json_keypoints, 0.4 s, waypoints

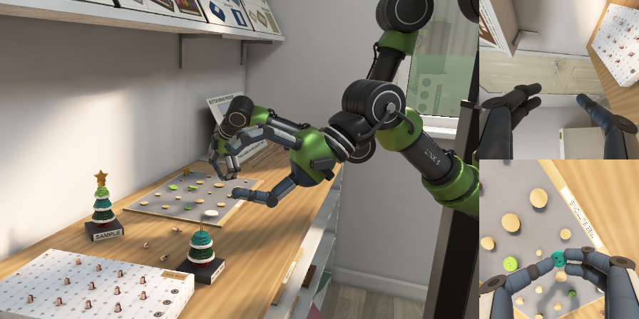R 551 -298 870, 0 0 -100, -64 77 -1, 12, tips 0 -15 129, 12 15 131, -12 14 130. L 507 337 1093, 96 26 -13, -13 -3 -99, 53, tips 0 35 145, 12 -35 146, -12 -35 146. Base. Camera 512 907 1265, -1 -96 -26, -100 0 4
{"right": {"points": [550.2, -297.9, 989.9, 560.8, -310.7, 870.0, 540.4, -286.1, 869.8], "thumb": [0.0, -14.7, 128.9], "index": [11.5, 14.6, 130.7], "middle": [-11.5, 14.1, 130.4]}, "left": {"points": [391.8, 305.4, 1108.2, 502.1, 335.4, 1056.4, 511.3, 337.7, 1128.8], "thumb": [0.0, 35.4, 145.3], "index": [11.5, -34.7, 146.4], "middle": [-11.5, -34.7, 146.4]}, "base": [0.0, 0.0, 0.000]}

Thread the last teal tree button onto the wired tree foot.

{"right": {"points": [563.2, -180.2, 1013.2, 568.8, -188.0, 893.1, 556.7, -172.1, 893.2], "thumb": [0.0, -10.4, 126.5], "index": [11.5, 11.3, 129.3], "middle": [-11.5, 11.9, 129.1]}, "left": {"points": [391.8, 305.7, 1108.2, 502.0, 335.5, 1056.2, 511.3, 337.9, 1128.9], "thumb": [0.0, 35.8, 145.3], "index": [11.5, -34.3, 146.2], "middle": [-11.5, -34.3, 146.2]}, "base": [0.1, -0.1, 0.000]}
